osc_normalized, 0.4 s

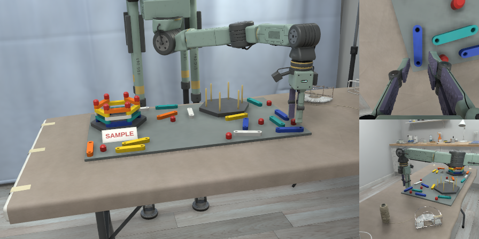R 844 300 64, -1 -1 -100, -97 23 0, 33. Base. Camera 1828 -242 470, -92 16 -36, 18 98 -4

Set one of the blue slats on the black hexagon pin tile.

[0.024, 0.043, -0.011, -0.002, 0.004, 0.020, 0.44, 0.000, 0.000, 0.000]
